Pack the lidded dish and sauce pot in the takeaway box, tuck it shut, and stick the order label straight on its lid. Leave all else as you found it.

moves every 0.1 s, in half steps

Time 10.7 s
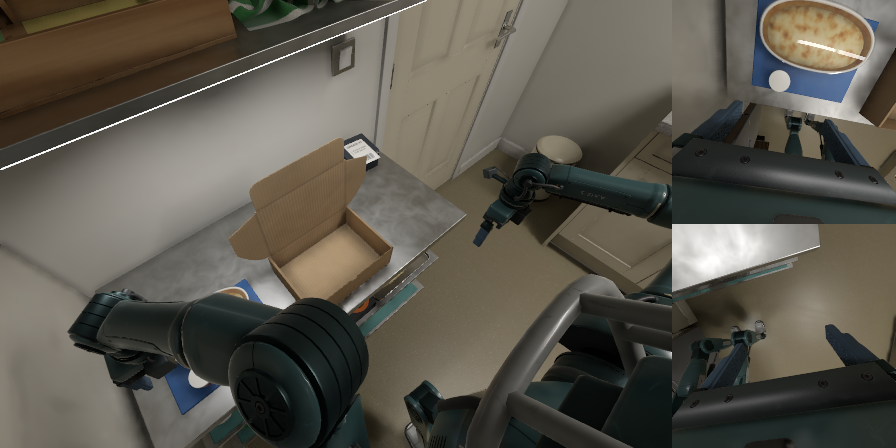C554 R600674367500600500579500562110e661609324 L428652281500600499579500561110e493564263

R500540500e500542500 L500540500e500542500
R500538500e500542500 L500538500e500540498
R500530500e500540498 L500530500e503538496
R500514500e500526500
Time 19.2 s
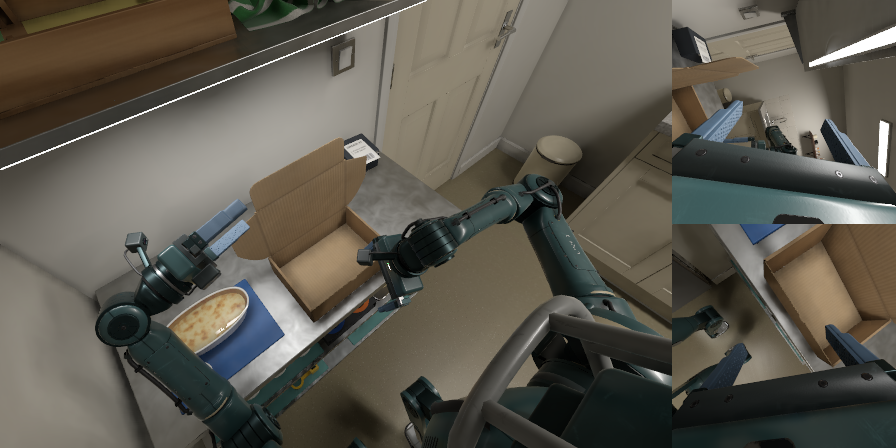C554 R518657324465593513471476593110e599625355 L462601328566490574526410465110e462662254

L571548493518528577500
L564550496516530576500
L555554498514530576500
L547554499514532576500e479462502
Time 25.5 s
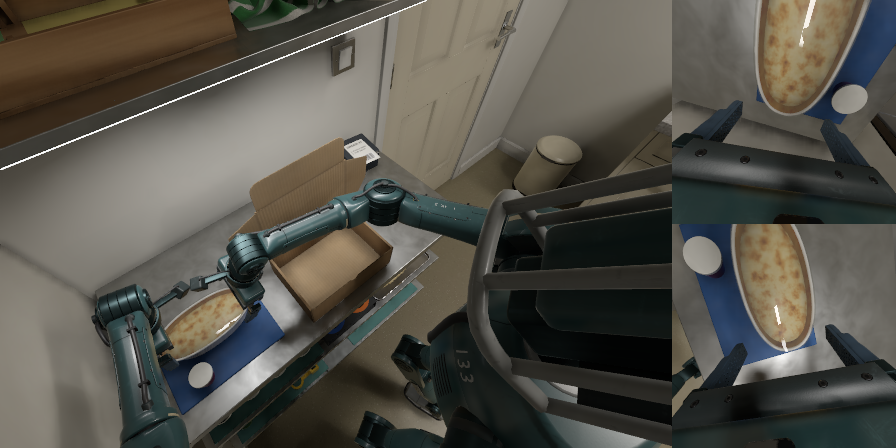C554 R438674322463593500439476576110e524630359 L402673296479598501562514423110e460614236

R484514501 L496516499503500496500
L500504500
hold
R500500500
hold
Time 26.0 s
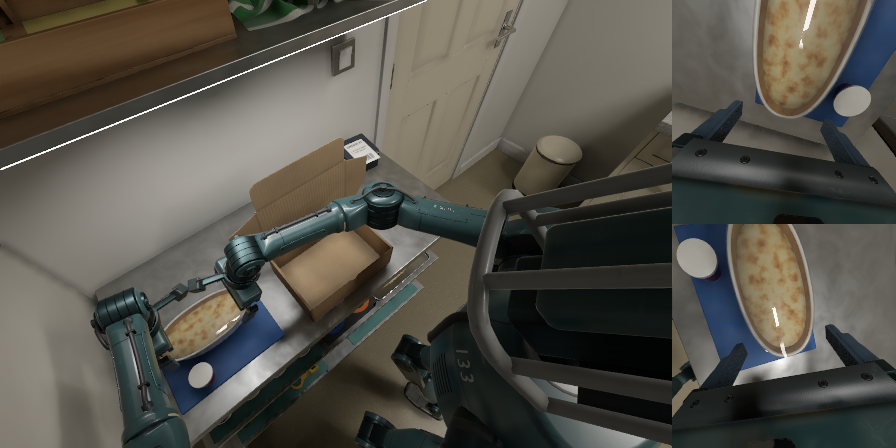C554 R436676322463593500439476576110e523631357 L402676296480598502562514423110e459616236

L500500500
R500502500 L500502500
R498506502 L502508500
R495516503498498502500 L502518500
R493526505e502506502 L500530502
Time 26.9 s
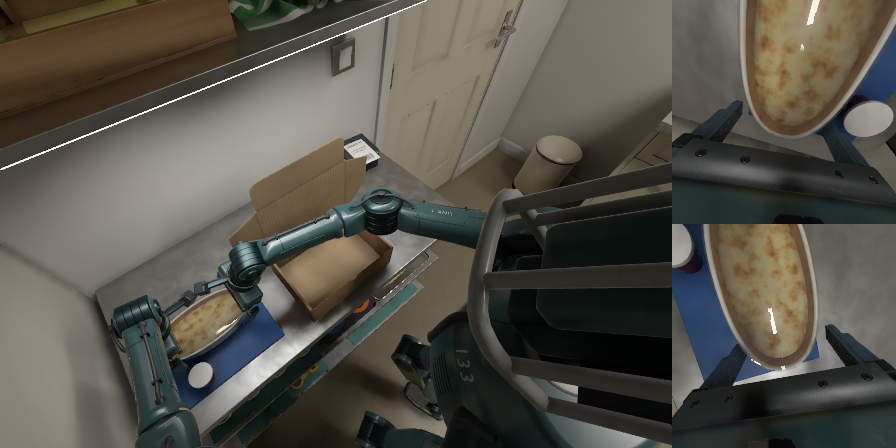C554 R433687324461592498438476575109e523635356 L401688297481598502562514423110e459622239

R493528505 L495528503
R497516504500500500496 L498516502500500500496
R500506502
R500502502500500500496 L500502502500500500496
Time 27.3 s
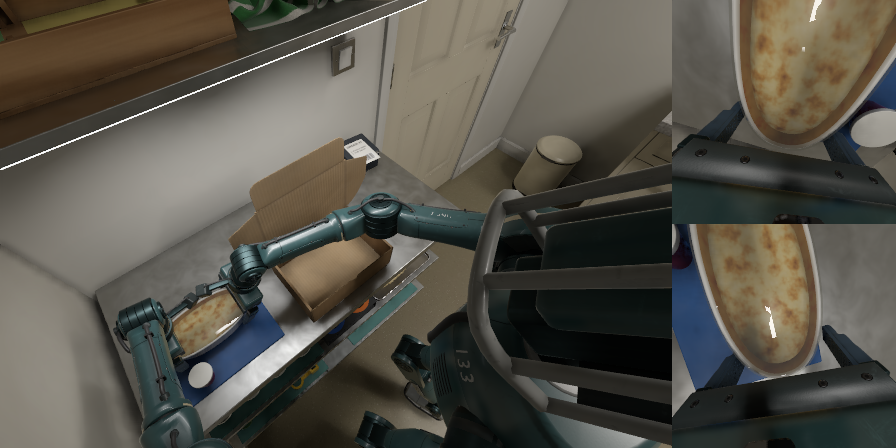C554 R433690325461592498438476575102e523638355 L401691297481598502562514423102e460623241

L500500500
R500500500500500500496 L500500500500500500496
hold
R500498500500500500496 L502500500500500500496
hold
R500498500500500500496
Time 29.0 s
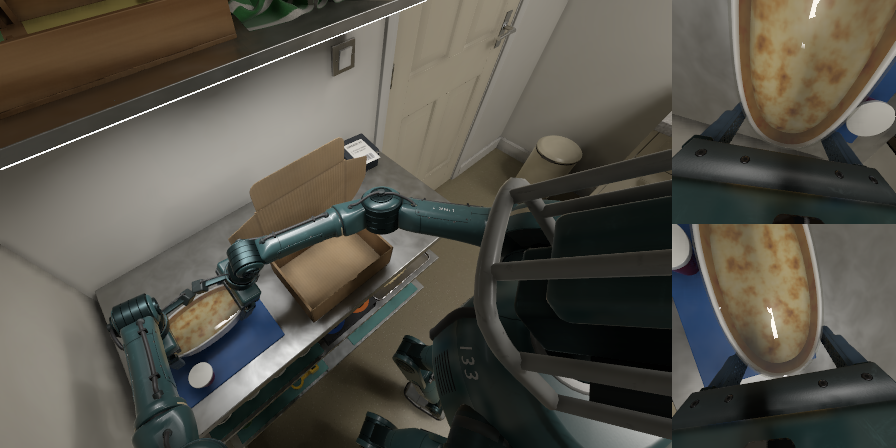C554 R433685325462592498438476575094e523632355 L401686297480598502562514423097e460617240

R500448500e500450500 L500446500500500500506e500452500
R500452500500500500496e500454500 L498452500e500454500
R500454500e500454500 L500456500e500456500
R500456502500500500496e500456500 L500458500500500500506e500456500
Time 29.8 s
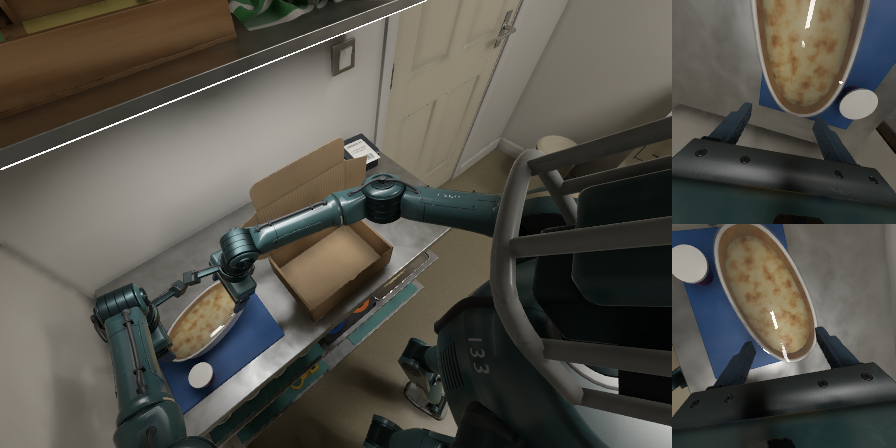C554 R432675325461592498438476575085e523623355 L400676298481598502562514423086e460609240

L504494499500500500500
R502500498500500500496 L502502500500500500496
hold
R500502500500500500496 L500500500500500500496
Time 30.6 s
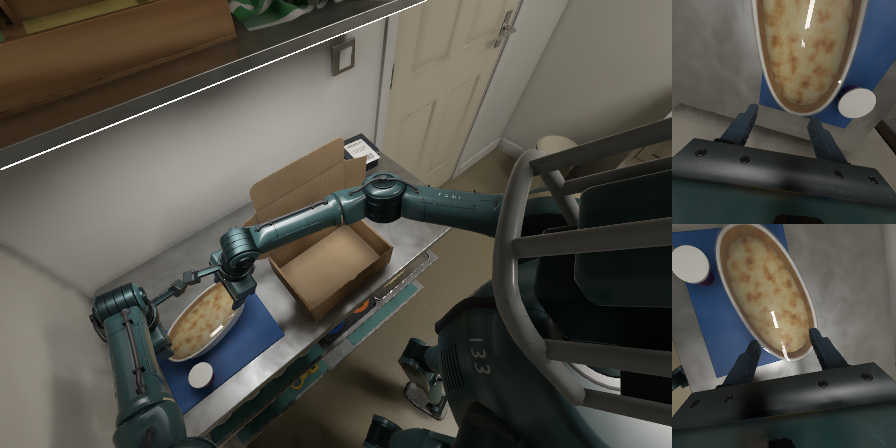C554 R433675325461592498438476575069e523623355 L401675298481598502562514423070e460609241

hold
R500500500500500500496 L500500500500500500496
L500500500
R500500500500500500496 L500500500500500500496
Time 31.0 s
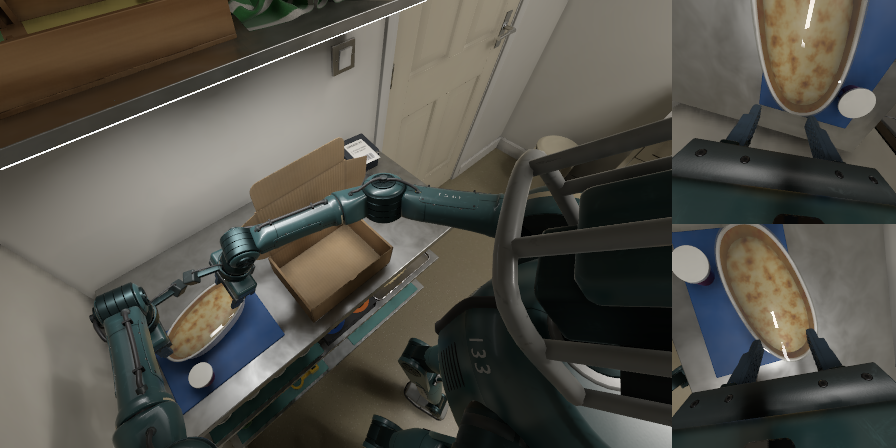C554 R433675325461592498438476575061e523623355 L401675298481598502562514423062e460609241

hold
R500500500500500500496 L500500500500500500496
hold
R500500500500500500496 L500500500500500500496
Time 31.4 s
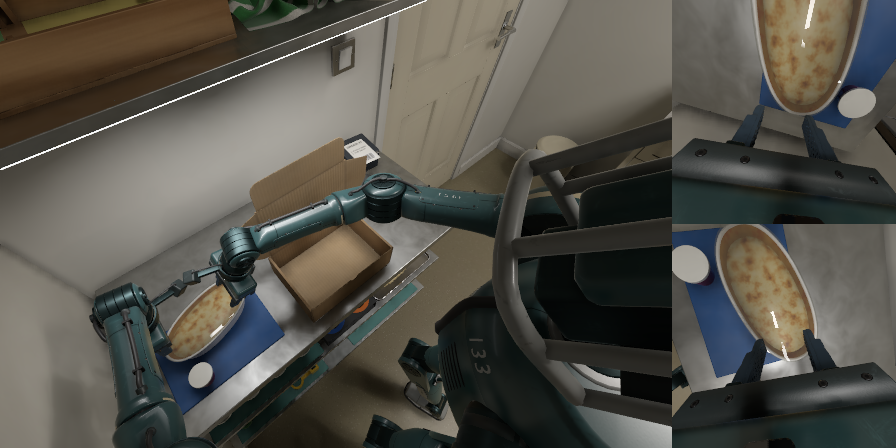C554 R433675325461592498438476575053e523623355 L401675298481598502562514423054e460609240

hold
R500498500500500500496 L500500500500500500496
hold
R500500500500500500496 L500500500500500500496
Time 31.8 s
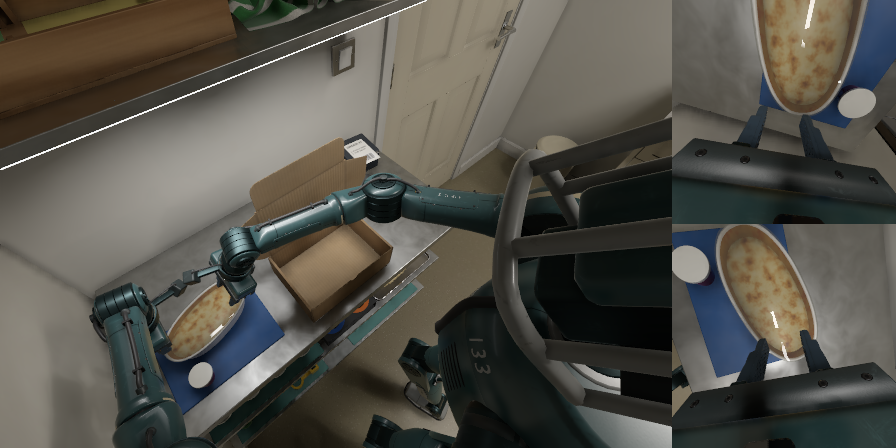C554 R433674325461592498438476575045e523623355 L401675298481598502562514423046e460609240

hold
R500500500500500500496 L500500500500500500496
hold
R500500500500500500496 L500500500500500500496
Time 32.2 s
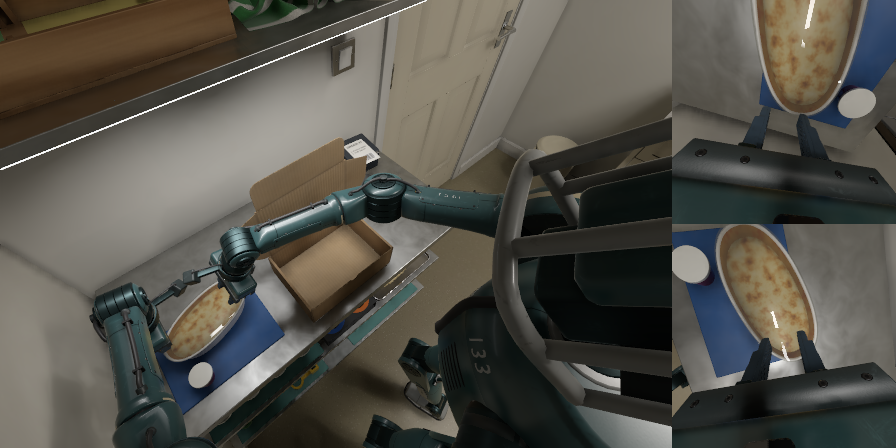C554 R433675325461592498438476575037e523623355 L401675298481598502562514423038e460609240

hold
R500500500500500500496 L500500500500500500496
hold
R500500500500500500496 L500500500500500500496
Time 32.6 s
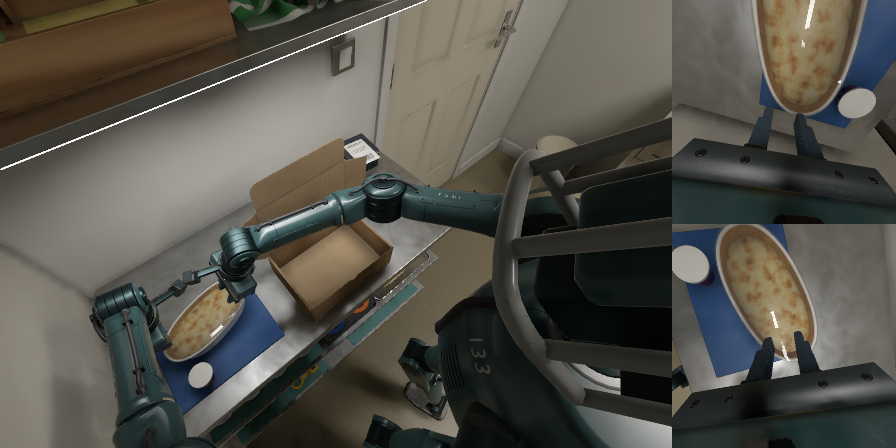C554 R433675325461592498438476575029e523623355 L401675298481598502562514423030e460609240

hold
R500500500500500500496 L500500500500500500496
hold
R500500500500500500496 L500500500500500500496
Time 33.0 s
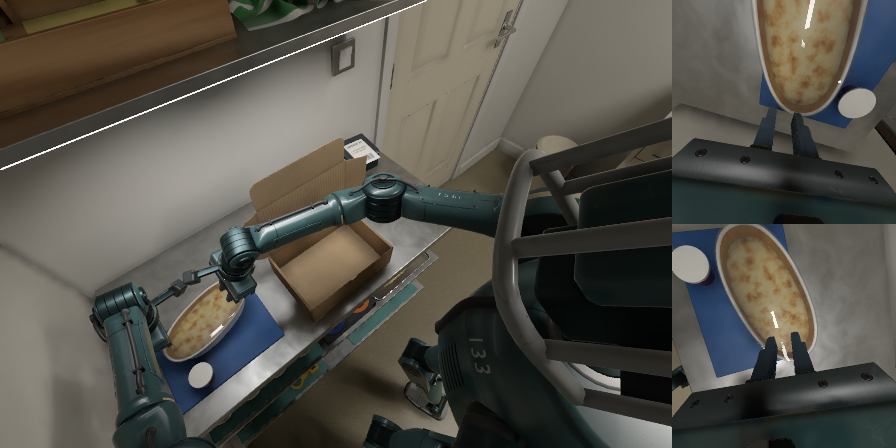C554 R433675325461592498438476575021e523623355 L401675298481598502562514423022e460609240

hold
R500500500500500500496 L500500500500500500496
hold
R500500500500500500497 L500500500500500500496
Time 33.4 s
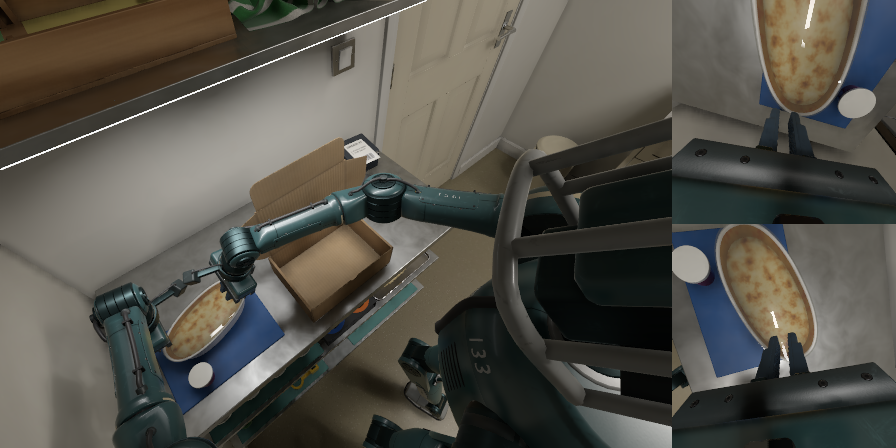C554 R433675325461592498438476575013e523623355 L401675298481598502562514423014e460609240

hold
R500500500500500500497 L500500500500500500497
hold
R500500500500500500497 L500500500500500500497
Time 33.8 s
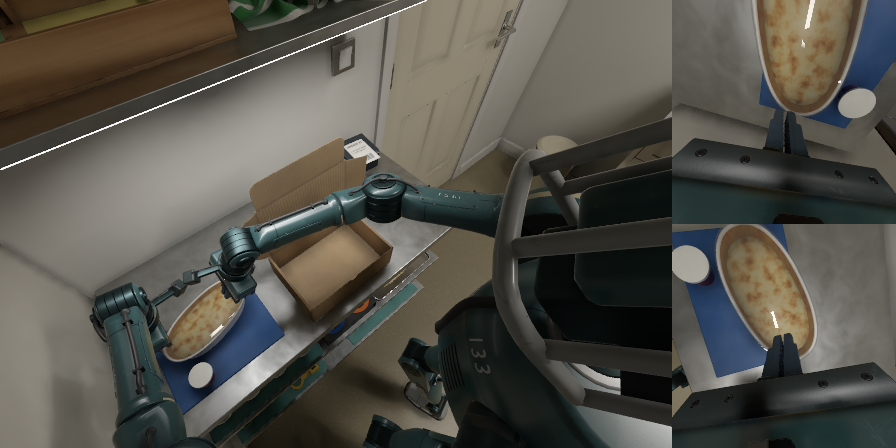C554 R433675325461592498438476575002e523623355 L401675298481598502562514423004e460609240

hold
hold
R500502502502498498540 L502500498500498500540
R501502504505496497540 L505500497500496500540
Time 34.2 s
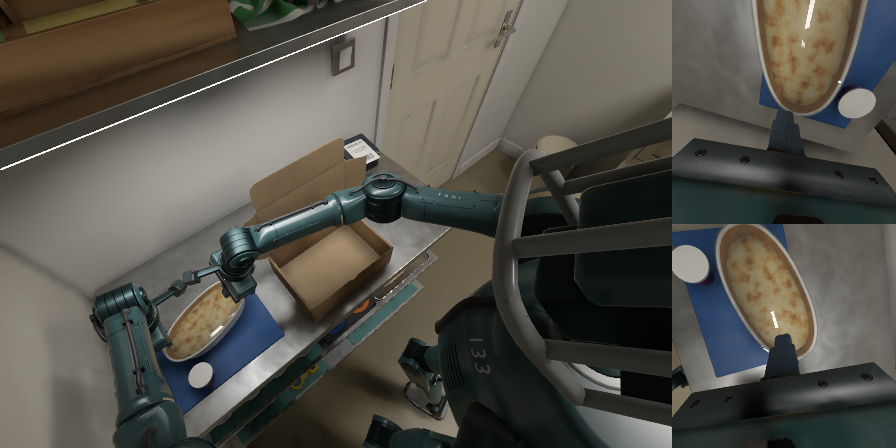C554 R433675325461592498438476575000e523623355 L401675298481598502562514423000e460609240

R501502504505496497540 L507500495500496500540
R503504507507494495540 L509500494500496500540
R502506509507492495540 L513500494498494500540
R502506509509492496540 L513500494498494500540
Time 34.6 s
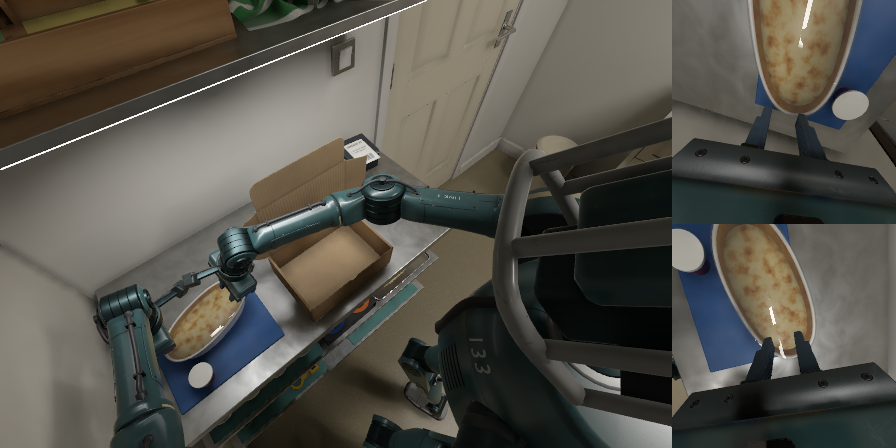C554 R433675326465594501434474570034e522622354 L403675296481598501565514425039e459608238

R504506509509494494540 L513500494498494498540
R504506509509494494540 L511500494500494498540
R503504507507494495540 L509500496500494500540
R501504506505494497540 L509500496500496500540
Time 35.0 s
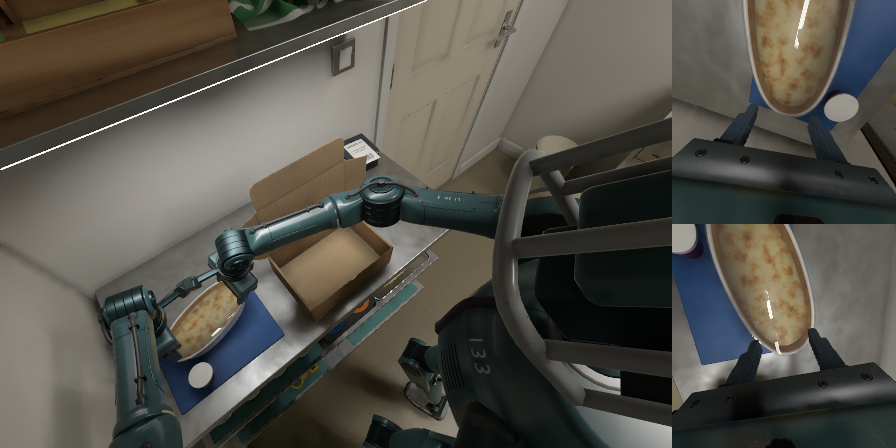C554 R434677328468595505430473566065e522622352 L405675295481598500568513428071e459607236

R501502504503496496540 L507500497498498500535
R502502502502498498500
hold
hold
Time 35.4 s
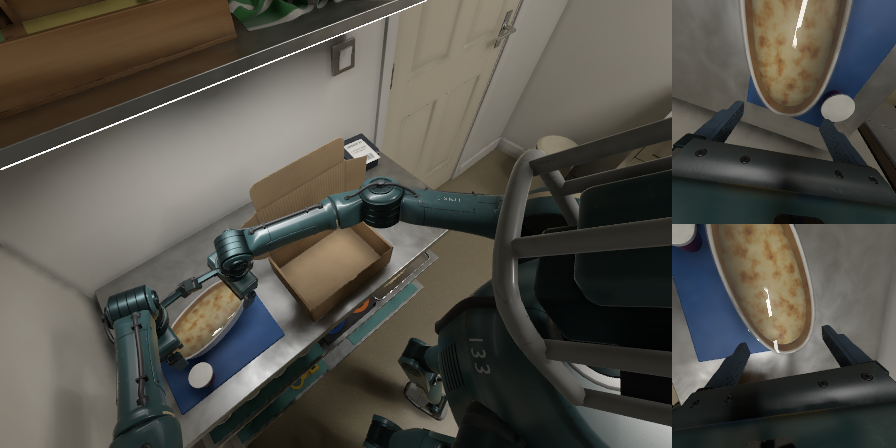C554 R434677329469595506428472563106e521622351 L406675295481598499569512429110e459607236

hold
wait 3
R500502502
hold
hold
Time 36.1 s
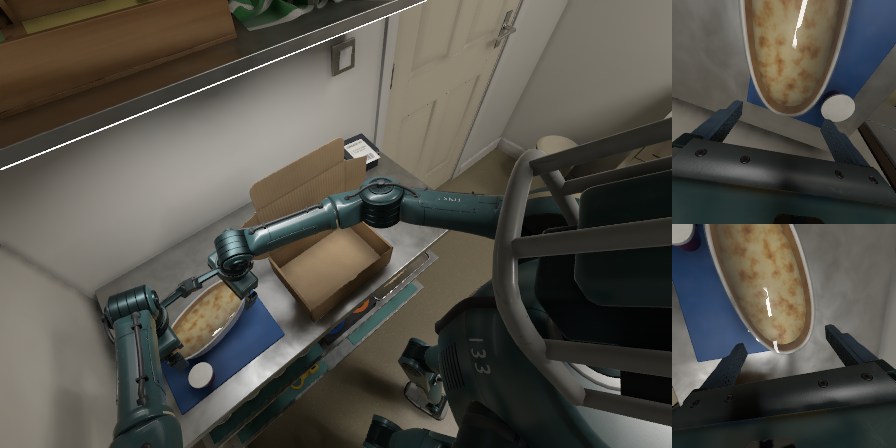C554 R434677329469595506428473564110e521622351 L406675295481598499569512429110e459607236

hold
R498502500 L500502500
R498506502 L500506500500498498500
R495514503 L498514502
R493520505 L495522503
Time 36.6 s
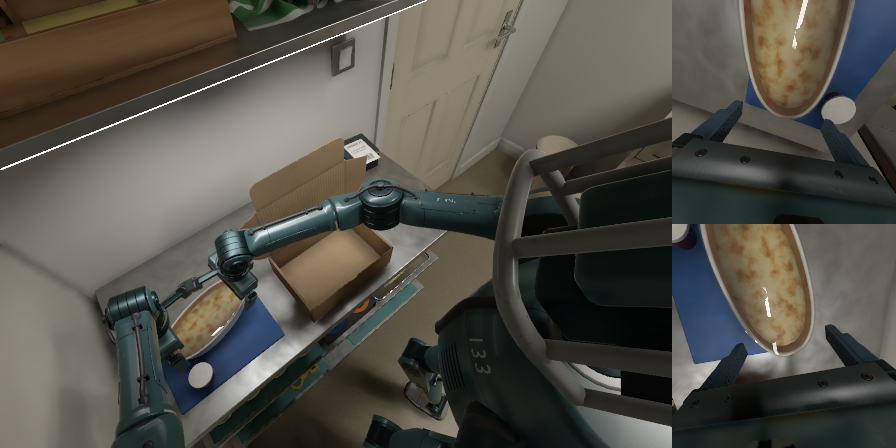C554 R433679329469595506428473563110e521622350 L406677295482598499570512429110e459608236

R491528506 L493530503502500500500
R491532506 L495534505
R490532508 L493534505
R490530508 L493530507
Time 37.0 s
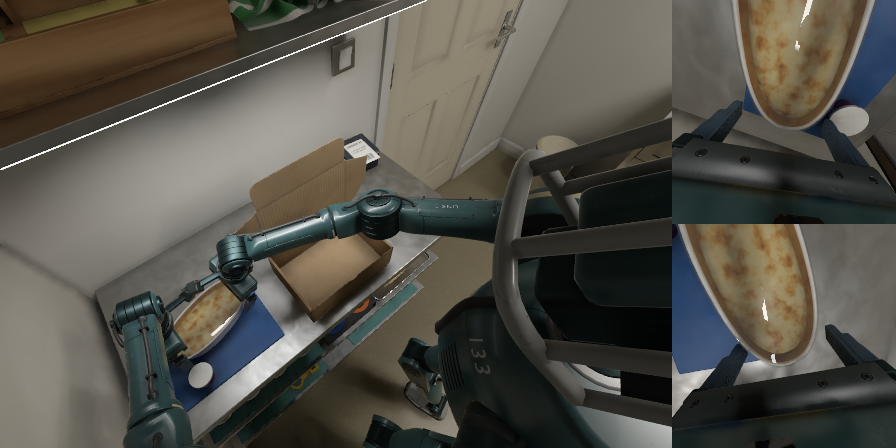C554 R431686331469595506428473564110e521625347 L404684296482598499570512430110e459612239

R490528508 L493528505
R493528507502500500496 L495528505500500500496
R495524505 L497524504
R495516505500500500496 L498516502500500500496
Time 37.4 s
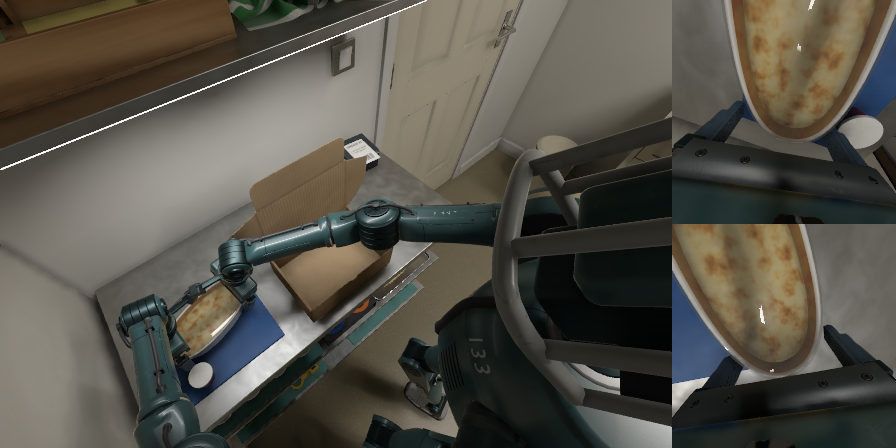C554 R430691332469595507428472563102e520627342 L403689297482598499570512429102e460616242

R498508502
R500502500500500500496 L500502500500500500496
hold
R500500502500500500496 L500500500500500500496
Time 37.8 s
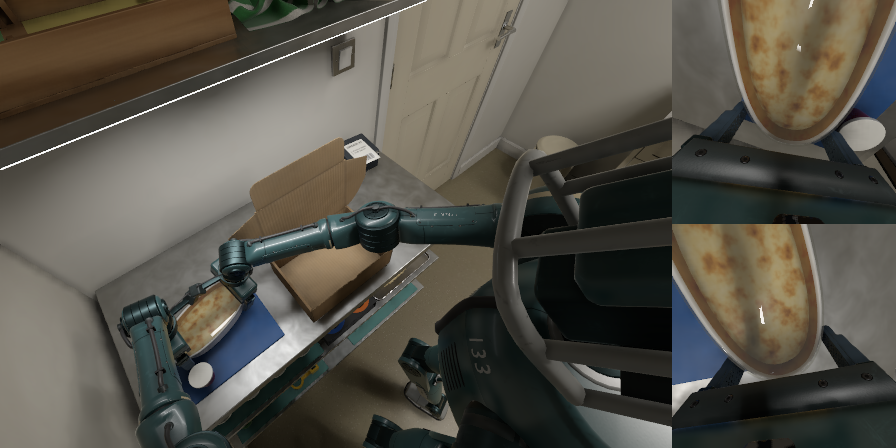C554 R430691332469595506428472563098e520628341 L403690297482598499570512429098e460617242

hold
R500500500500500500496 L500500500500500500496
hold
R500500500500502500496
hold
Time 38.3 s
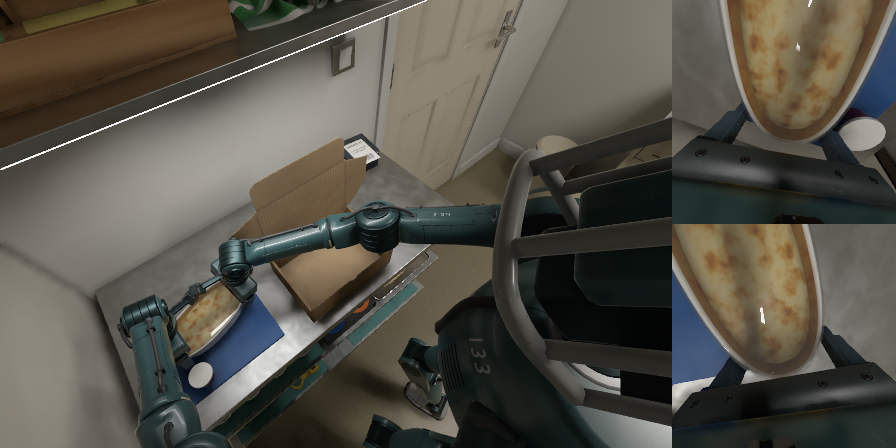C554 R430691333470595506428473563093e520628340 L403690297482598499570512429092e460616242

R500500500500500502506 L500500500500498500496
hold
hold
R498500500502500500506 L500500500500500500506
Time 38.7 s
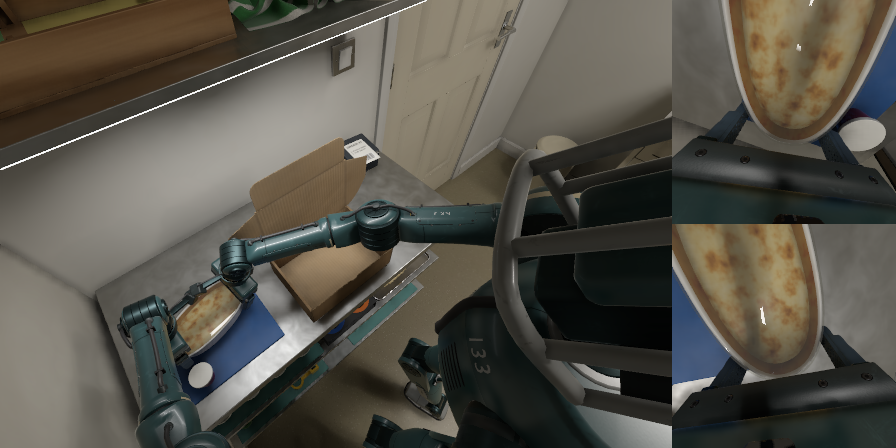C554 R430692333469595506428473563092e520628342 L403690297482598499570512430091e460616242

R498492500e497486493 L502492500e501484504
R498474500e499470496 L502476502500502500506e501468504
R498456500e500456498 L502458502e501456504
R500450498e500452500 L502450500e502454502
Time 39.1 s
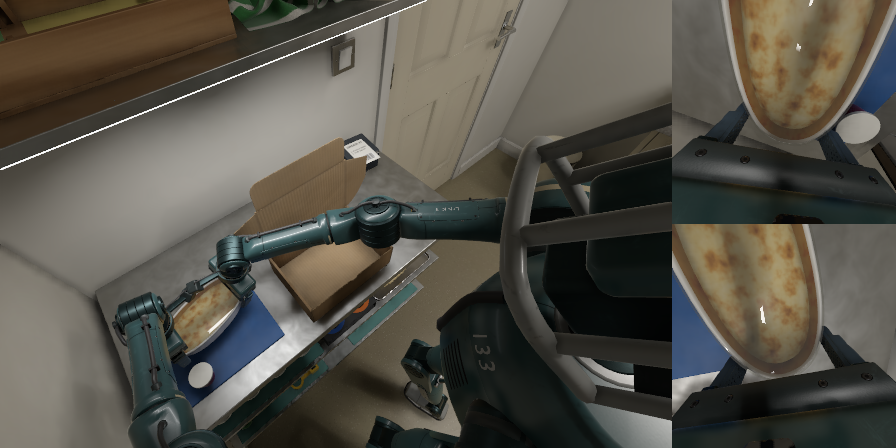C554 R430688333470595507428472563092e520622341 L403686297482598500570513430091e460611242

R498454498e500454500 L502454500e500456502
R498466498500500500506e500466500 L502468500e502466502
Re500482500 L502484500e501482504
hold
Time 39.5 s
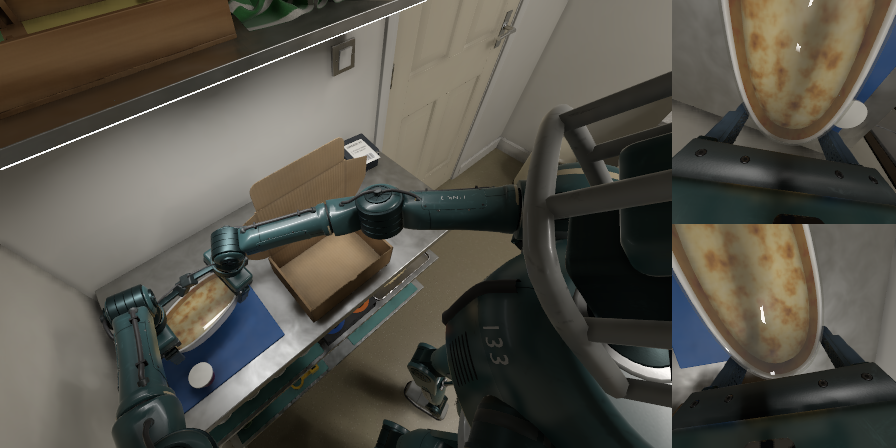C554 R430680333470595507428473563091e520615341 L403678297482598500570513430091e460604242

R498498500
hold
hold
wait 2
R501494494 L504494499
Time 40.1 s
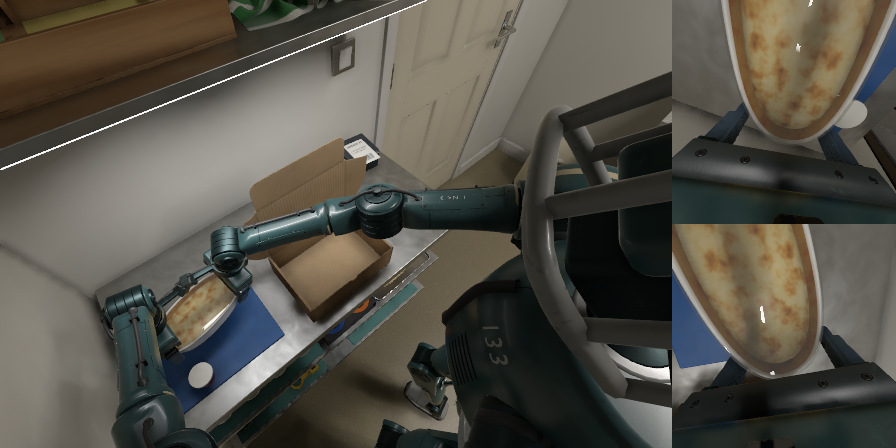C554 R430680333470595507428473563091e520615341 L403678297482598500570513430091e460604242

R508488489500502502500 L509490494
R525476474500504502500 L526476482500504500500
R545466464500506502500 L541466475498508500500
R567458470500510502500 L560460483500510498500
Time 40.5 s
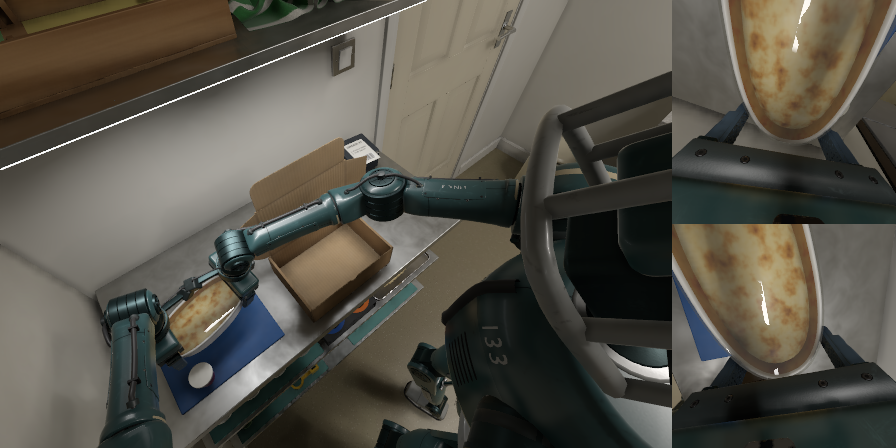C554 R437675328470595508430472566091e522614350 L409673293481598500567513427091e459599234

R583456481500510500500 L576460498500512498500
R595462506500510500500 L587464523498512498500
R602472533498512500500 L594474552498514498500
R603484556498512502500 L597484577498514498500e502484545
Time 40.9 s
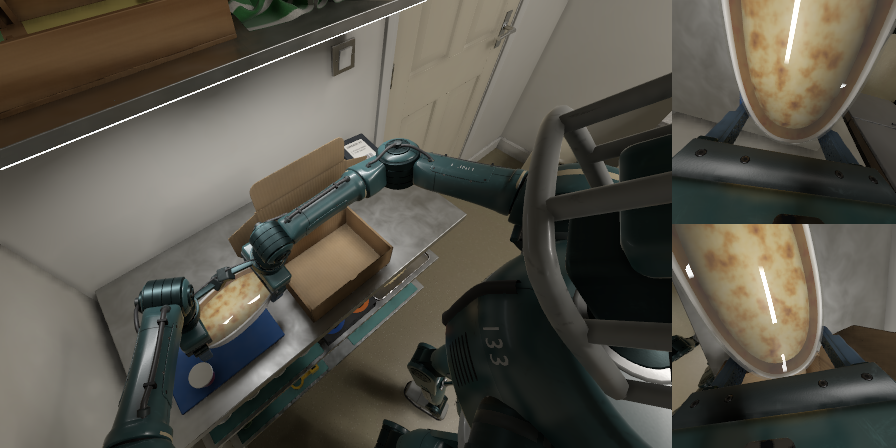C554 R457669331471595511436472572091e531612369 L426667299481598501561513422090e459594228

R605490569500514502500 L599490590500516498506e504482564
R605494571500514500500 L598496594500516498500
R602496572500512500500 L598498596500516498500
R600496574500510500500 L598498596500514498500
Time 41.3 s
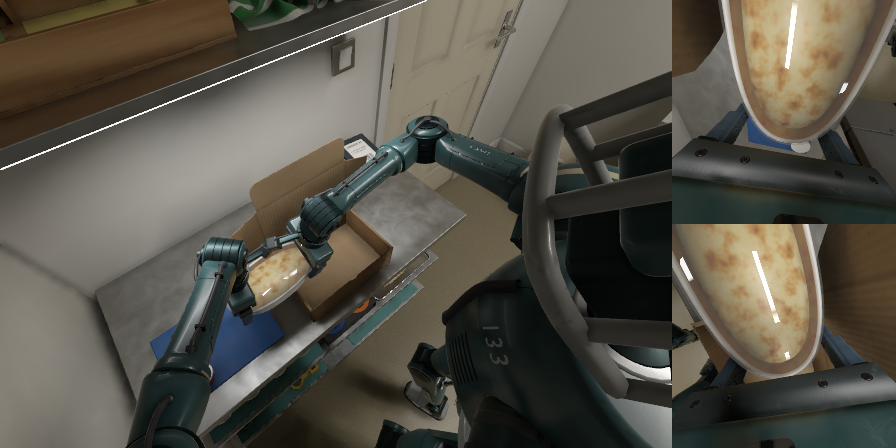C554 R479668347472595513444472578091e548612388 L445666318481598503554512416090e460592242

R598498575500508500500 L598498594500510498500
R596498575 L599500590500508498500e528498587
R591498576 L600500586
R581498568 L590498576
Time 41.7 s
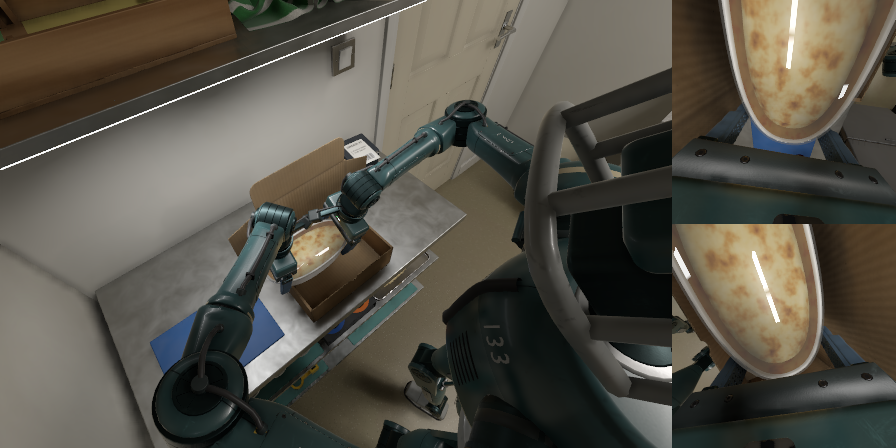C554 R499668363472595514446473580091e571611400 L464666335482598503551512415090e466592260

R565500555 L576500561
R544498537 L553500545
R523498519 L534500527
R509498506 L518498514
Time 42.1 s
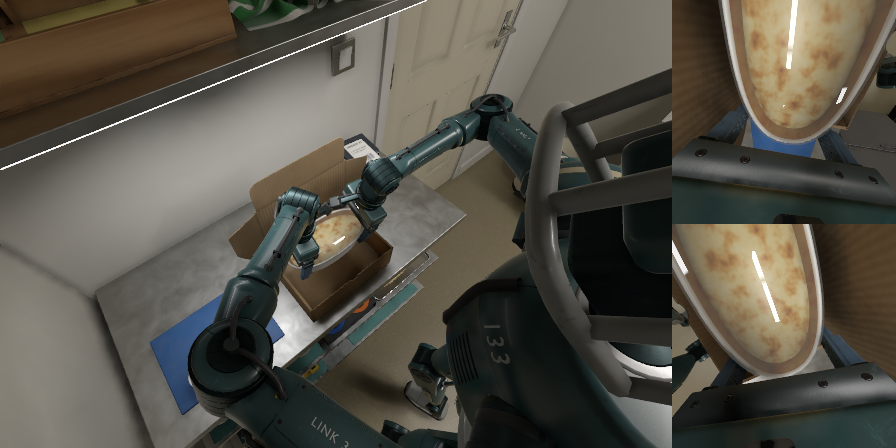C554 R507668370472595514446473580091e586609403 L472666343482598503551512415090e471594269

R500498500
L507498505
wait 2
R493498495 L504500503
R490498490 L501500496502500500500 B500499497
